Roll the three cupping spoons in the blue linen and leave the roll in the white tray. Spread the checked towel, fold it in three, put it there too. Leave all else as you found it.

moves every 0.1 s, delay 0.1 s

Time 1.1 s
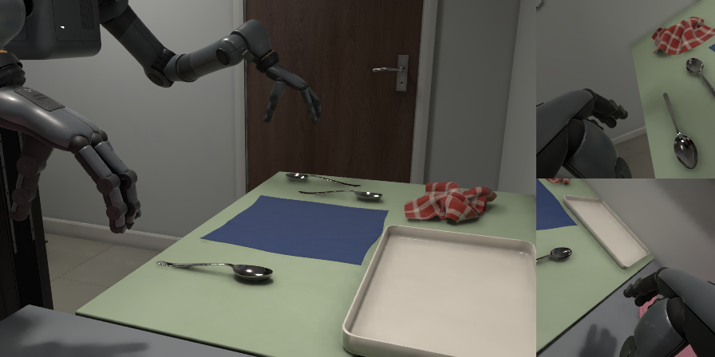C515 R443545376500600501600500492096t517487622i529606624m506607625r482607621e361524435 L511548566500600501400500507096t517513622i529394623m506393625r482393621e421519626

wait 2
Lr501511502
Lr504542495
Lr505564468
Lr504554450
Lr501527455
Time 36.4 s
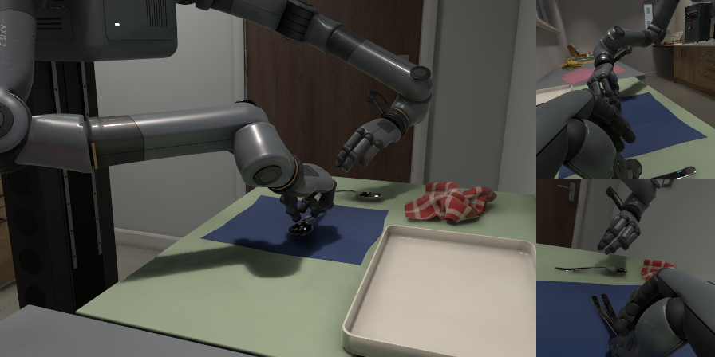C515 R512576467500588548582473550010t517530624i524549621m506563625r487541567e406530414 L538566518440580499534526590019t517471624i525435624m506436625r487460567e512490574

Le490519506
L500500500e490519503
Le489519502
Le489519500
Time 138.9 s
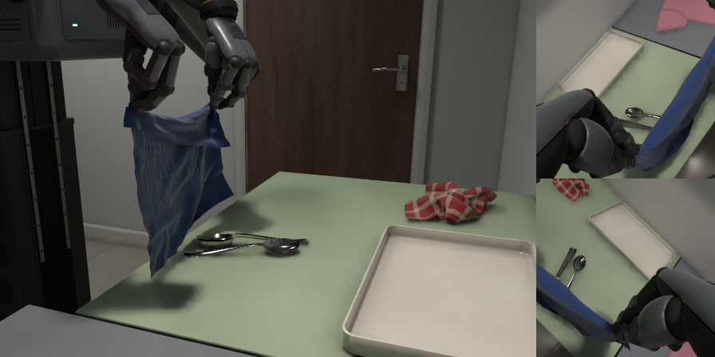C515 R455517412471595513593531483000t515544624i524549624m506551625r486543557e357451393 L474524466470595513427469561000t513459624i524452624m506451624r486457556e479515554

R501479500502500504500 L503481499501500503500e515481497
R502480500501500503500 L502483500501500504500e513484498
R501483500 L502486500501500503500e509487497
R501490500500500501500 L501492500e505493498
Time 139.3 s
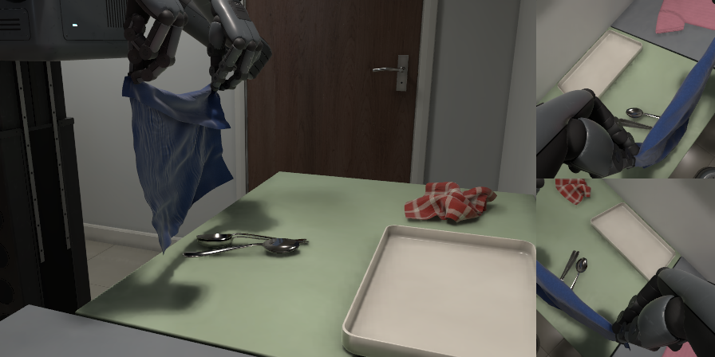C515 R455509412467593514592536483000t515544624i524549624m506551625r486543557e359448393 L475517465466593514429465561000t513459624i524452624m506451624r486457556e484509553

R500497500
hold
hold
hold
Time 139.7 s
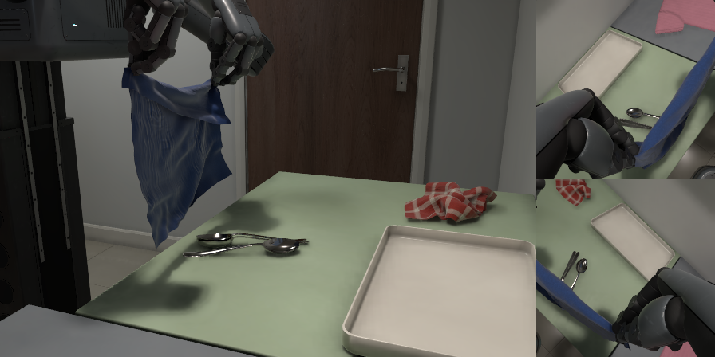C515 R455507412466593514592536483000t515544624i524549624m506551625r486543557e359447393 L475516465466593515429464560000t513459624i524452624m506451624r486457556e485507552

hold
hold
hold
hold
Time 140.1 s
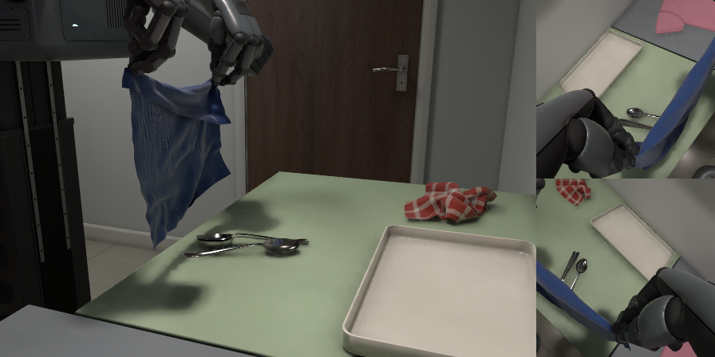C515 R455507412466593514592536483000t515544624i524549624m506551625r486543557e359447393 L475516465466593515429465561000t513459624i524452624m506451624r486457556e485507552

hold
hold
hold
hold
hold
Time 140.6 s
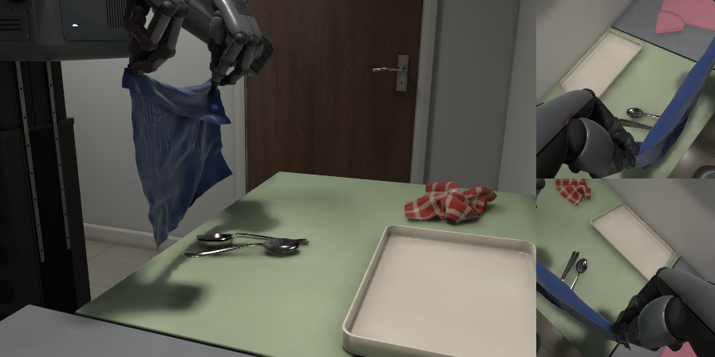C515 R455507412466593514592536483000t515544624i524549624m506551625r486543557e359447393 L475516465466593515429464561000t513459624i524452624m506451624r486457556e485507552

hold
hold
Re501503499
Re499509497
Re500518495
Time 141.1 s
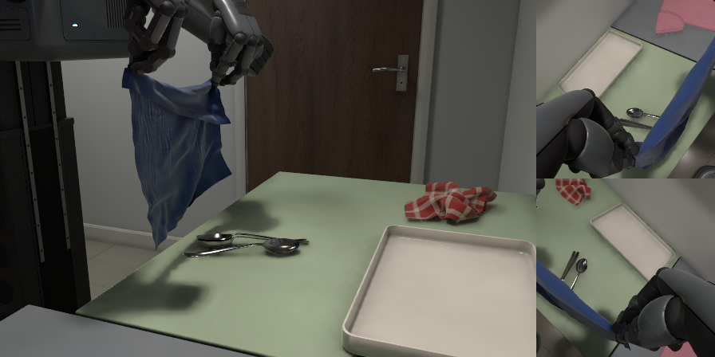C515 R455507412466593514592536483000t515544624i524549624m506551625r486543557e359448393 L475516465466593515429465561000t513459624i524452624m506451624r486457556e485507552

Re501527493
Re502533493
Re503537494
R500500500e506540496 Le500498501
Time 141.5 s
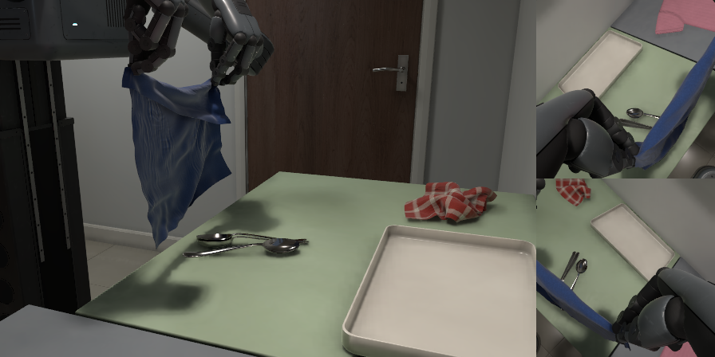C515 R455507412466593514592536483000t515544624i524549624m506551625r486543557e360463390 L475516465466593515429465561000t513459624i524452624m506451624r486457556e485506552

Re508542498
Re510543500
R500499500e513544503 L500499500
Re515544506
